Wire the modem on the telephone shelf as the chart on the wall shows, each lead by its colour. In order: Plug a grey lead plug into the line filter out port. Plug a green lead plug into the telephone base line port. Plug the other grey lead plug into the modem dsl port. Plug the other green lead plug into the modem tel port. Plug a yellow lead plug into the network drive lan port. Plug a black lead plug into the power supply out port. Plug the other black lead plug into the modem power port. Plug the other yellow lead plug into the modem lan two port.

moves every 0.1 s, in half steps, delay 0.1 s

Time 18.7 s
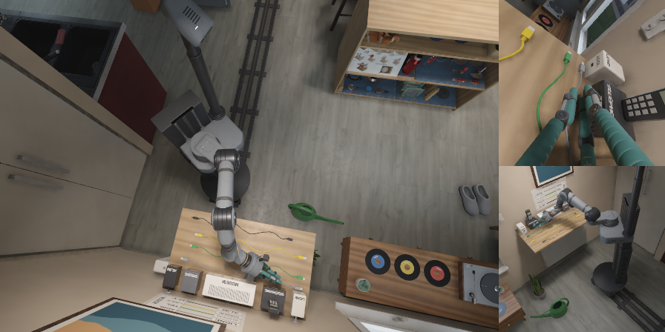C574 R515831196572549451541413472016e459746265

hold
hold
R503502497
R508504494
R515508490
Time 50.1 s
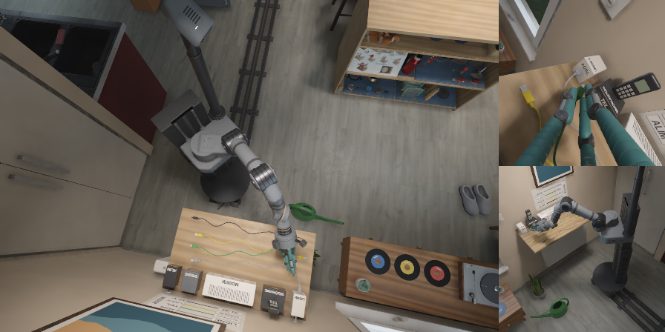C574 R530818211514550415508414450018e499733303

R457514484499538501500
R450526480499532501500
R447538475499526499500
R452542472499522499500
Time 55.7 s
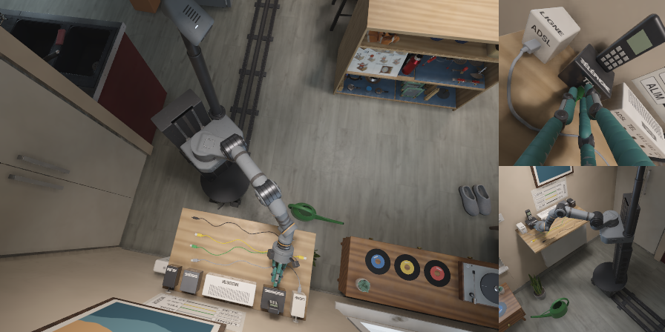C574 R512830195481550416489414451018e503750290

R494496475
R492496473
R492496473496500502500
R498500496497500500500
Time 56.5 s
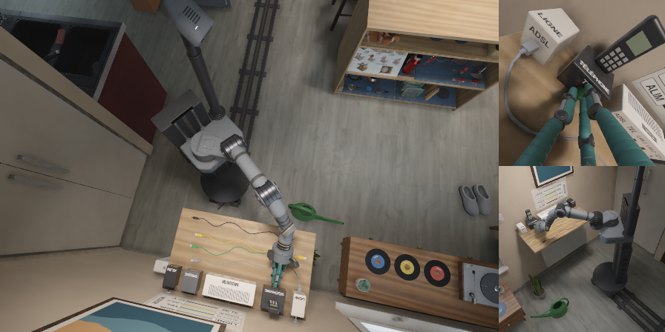C574 R512830194481549415489413452018e503751289

hold
hold
R497498500497500500500
R499498504
hold
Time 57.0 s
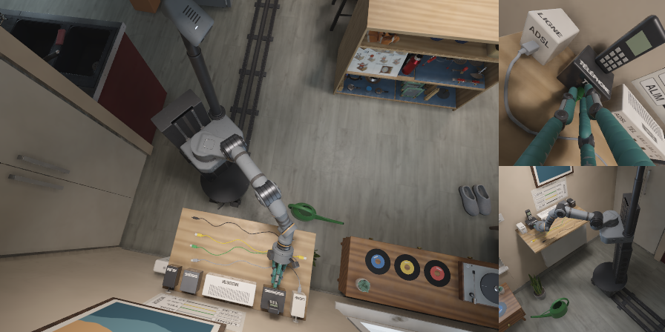C574 R512830194482549415489413453018e503751290

R499498504
hold
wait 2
R499498504499502501510
R499498501499502501508
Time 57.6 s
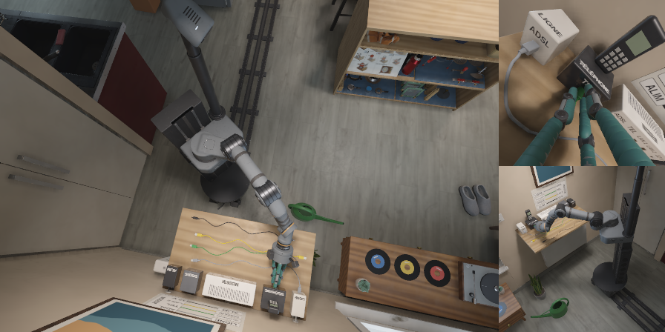C574 R512830194482548414489412453018e503751290

hold
hold
hold
hold
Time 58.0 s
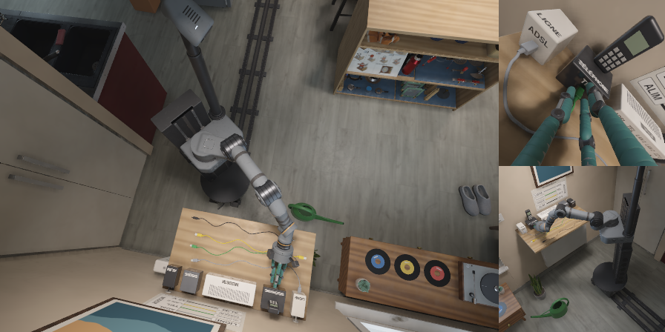C574 R512830194481547414490412454026e503751290

hold
R499492504500500500504
R499484510
R491470519500504500500
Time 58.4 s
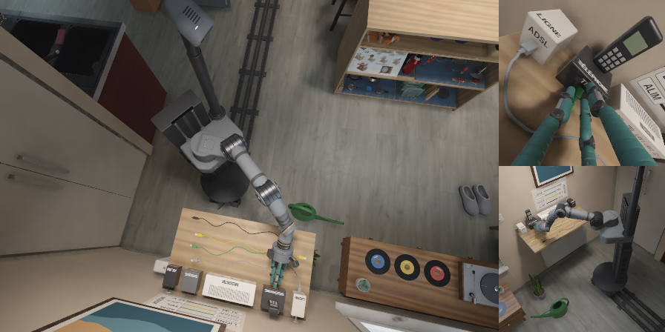C574 R512829195481547414490412454029e503751290

R477462528501508499500
R453460535501516499500
R432466540501524501500
R412474538501532501500
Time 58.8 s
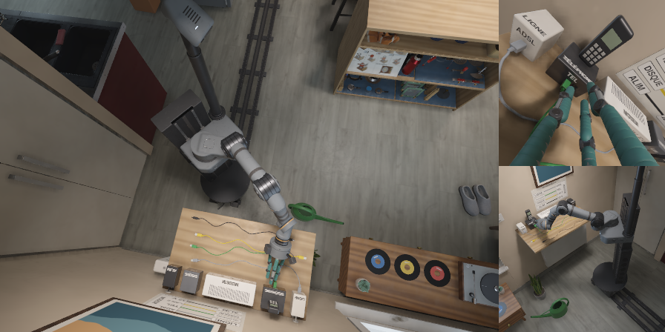C574 R505821201475548416485412454030e502743295

R402484537500538500500
R396492534500540500500
R395496533500540500500
R395498530500540500500
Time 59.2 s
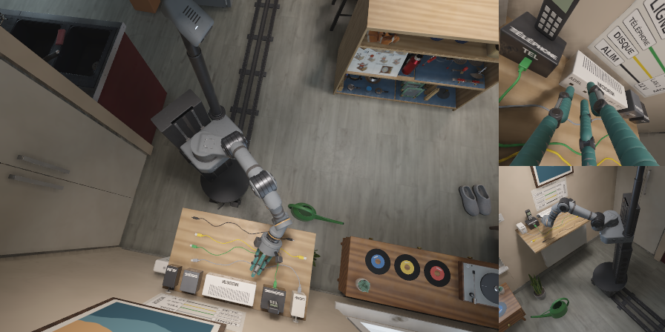C574 R485818208454548425474412459030e499738296

R393500529501542501500
R393504526501542501500
R392506524500540500500
R392508524500540500500
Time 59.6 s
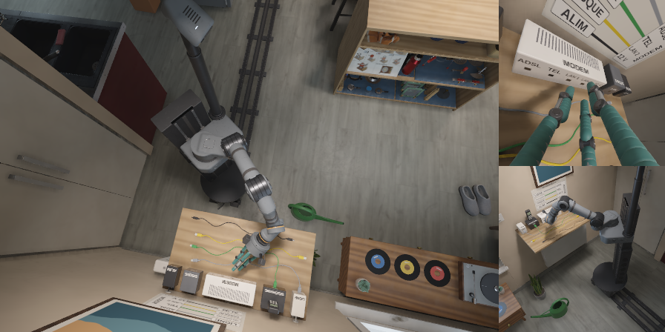C574 R462818214435549441463413468030e494737293

R392508524501538499500
R396512520501536499500
R403516518500532500500
R414522515500526500500
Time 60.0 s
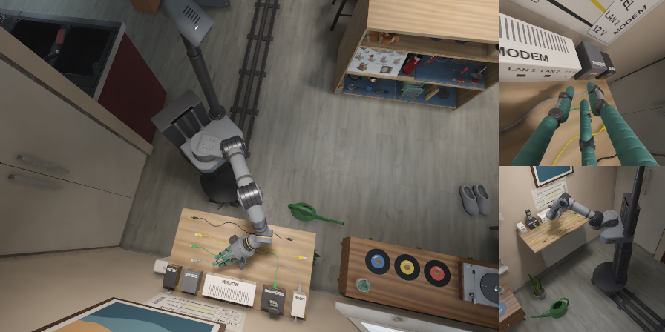C574 R440820219422550461455413479030e486739285

R424526514500520500500
R438528507500514500500
R451530503500508500500
R465526500500504500500
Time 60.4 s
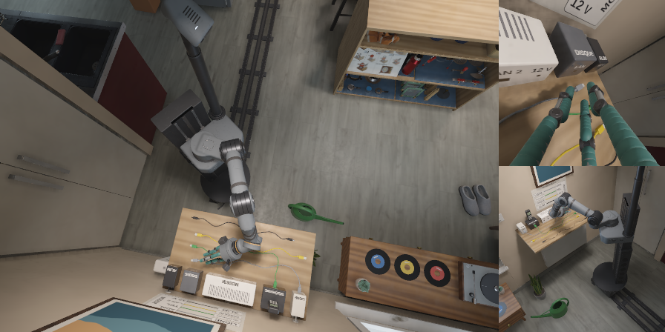C574 R425826221418550472453413485030e478743279

R473524499
R483516498
R489512498500500500500
hold
